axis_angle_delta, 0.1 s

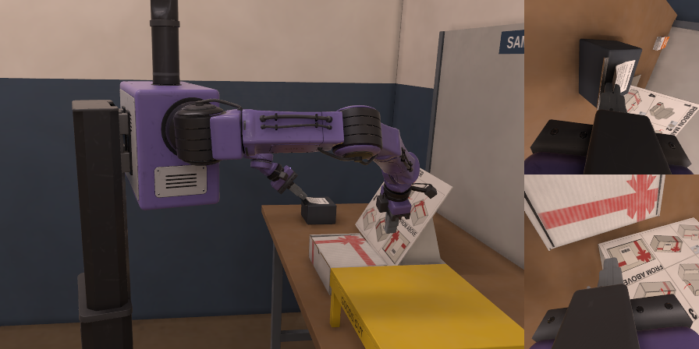R 642 -79 154, 21 37 -91, 18 90 40, 0. L 638 462 98, 74 -19 -64, 63 -16 76, 0. Base. Camera -151 -1120 603, 36 90 -24, 93 -36 2

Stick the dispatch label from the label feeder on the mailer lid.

right position: 0.0 0.0 0.0; gripper: 0.0
left position: 0.0 0.0 0.1; rotation: -0.17 -0.73 0.66 0.1; gripper: 0.0
